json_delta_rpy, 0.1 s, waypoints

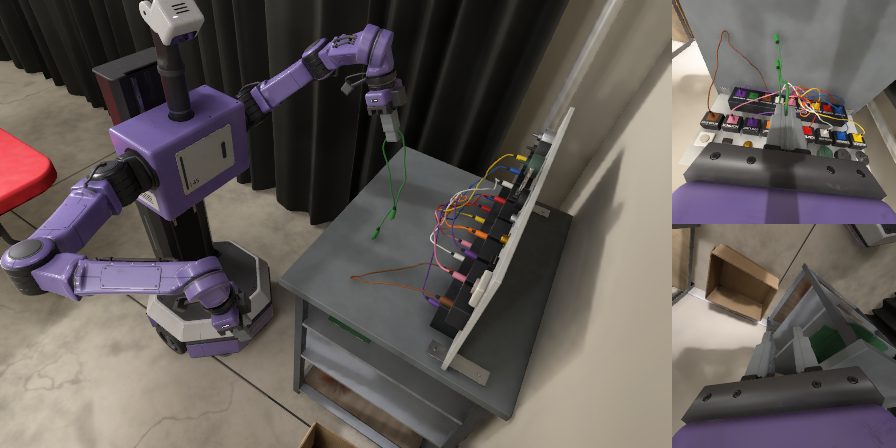R 543 -296 831, 20 21 -96, -72 70 0, 27. L 596 194 1123, 40 2 -91, -4 100 0, 3. Base. Camera 923 -604 1674, -35 60 -72, 82 57 8

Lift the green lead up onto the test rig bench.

{"right": {"position": {"x": 0.0, "y": 0.3, "z": 0.8}, "rotation": {"roll": 0.1, "pitch": 0.2, "yaw": 0.5}}, "left": {"position": {"x": 1.9, "y": 50.0, "z": -70.0}, "rotation": {"roll": 0.1, "pitch": -2.2, "yaw": 0.1}, "grip": 0.01}, "base": {"forward": 0.1, "left": 0.0, "turn_left": 0.0}}
